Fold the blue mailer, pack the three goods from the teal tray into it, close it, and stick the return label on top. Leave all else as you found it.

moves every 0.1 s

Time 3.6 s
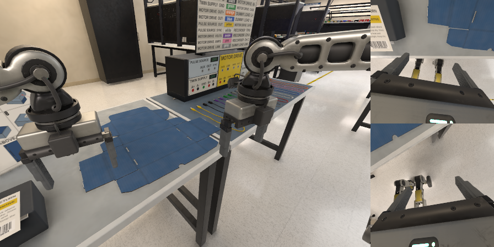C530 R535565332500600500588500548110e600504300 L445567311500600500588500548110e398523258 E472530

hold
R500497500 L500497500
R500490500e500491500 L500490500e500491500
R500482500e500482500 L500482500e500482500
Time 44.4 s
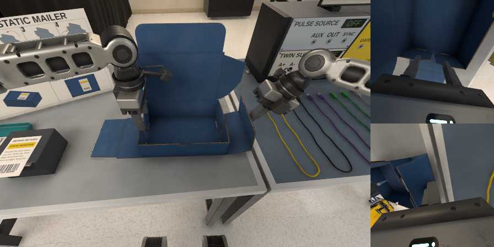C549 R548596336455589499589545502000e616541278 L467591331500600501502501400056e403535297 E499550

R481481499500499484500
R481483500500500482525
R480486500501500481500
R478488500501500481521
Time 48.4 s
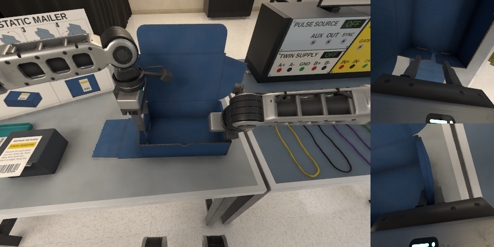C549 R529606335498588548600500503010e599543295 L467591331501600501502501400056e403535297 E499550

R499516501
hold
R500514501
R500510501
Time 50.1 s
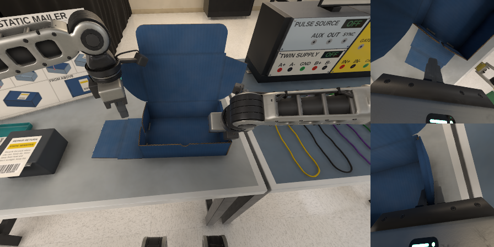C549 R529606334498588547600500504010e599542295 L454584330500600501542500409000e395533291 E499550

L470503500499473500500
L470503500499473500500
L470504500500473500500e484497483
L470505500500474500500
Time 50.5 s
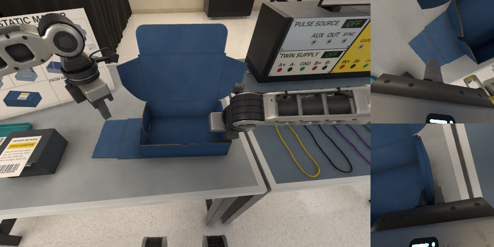C549 R529606334498588547600500504010e599542295 L441586330500600500575500433000e388533283 E499550

L471505500500474500500
L473509501500473500500
L475513502500473500500
L477518503500473500500
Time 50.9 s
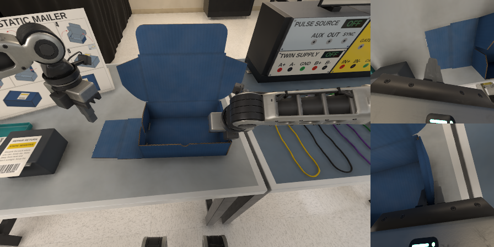C549 R529606334498588547600500504010e599542295 L429590330500600500595500468000e382534276 E499550

L480523503500474500500
L485532502500476500500
L490538502500479500500
L495534501500487500500
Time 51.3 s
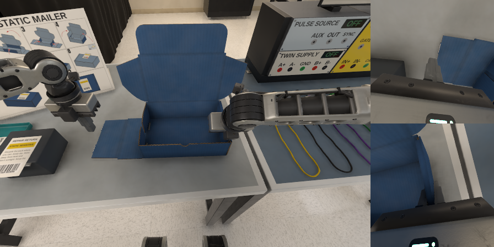C549 R529606334498588547600500504010e599542295 L423604331500600500600500502000e381538273 E499550

L499524500
L501514500
L501507501e502499503
L500503501
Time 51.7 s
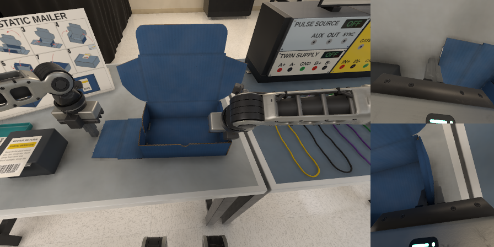C549 R529606334498588547600500504010e599543295 L424609331500600500600500503000e382541274 E499550

L500502501500500500500
hold
hold
L503501499
L505500498500499500500
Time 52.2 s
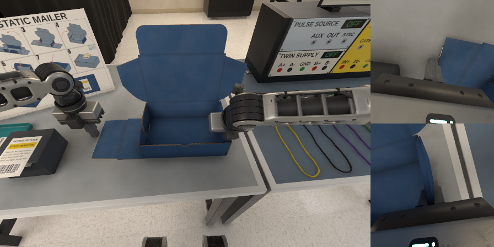C549 R529606334498588547600500504010e599543295 L424609330500600500600500503000e382540274 E499550

R500505501 L507500498
L505498500
L502492501
L502486501
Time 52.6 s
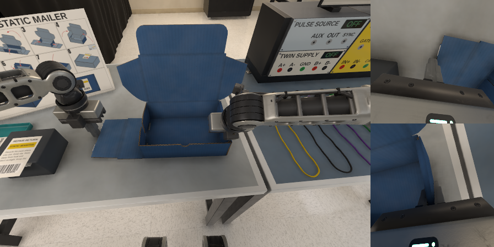C549 R529606334498588547600500504010e599543295 L426607330500600500600500504000e382540274 E499550

L505483501500500495500
L508482501500500490500
L513481500501501485500
L518480501501500482500
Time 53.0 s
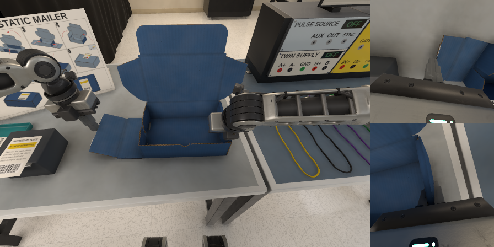C549 R529606334498588547600500503010e599543295 L428600330512599501599488504000e380538272 E499550

L523482501501500480500
L525485501501500479500
L525490501500501479500
L523496501500500480500
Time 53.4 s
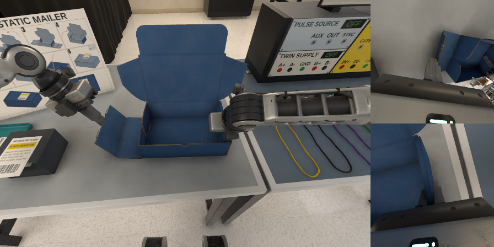C549 R529606334498588547600500504010e599543295 L438593331543590501590457503000e378539268 E499550

L518510501501500482500
L512523501501500485500
L507530500500500491500
L505527500e503508503
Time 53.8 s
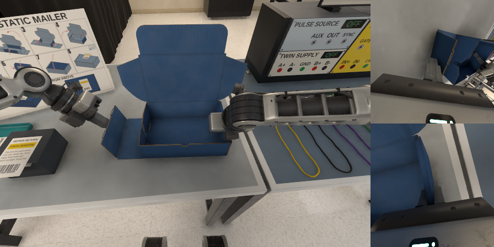C549 R529606334498588547600500504010e599543295 L442602331558581502581441504000e378544266 E499550

L507513500500500501500
L510498501500500504500
L512487501500501507500
L513481501500501509500
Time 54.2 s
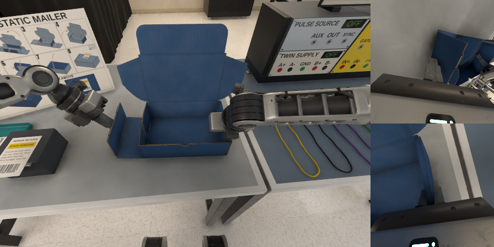C549 R529606334498588547600500503010e599542295 L445600331552585502585447503000e379543269 E499550

L516479500499500511500
L518480500499500513510
L519482500499500516500
L518484501499500518520
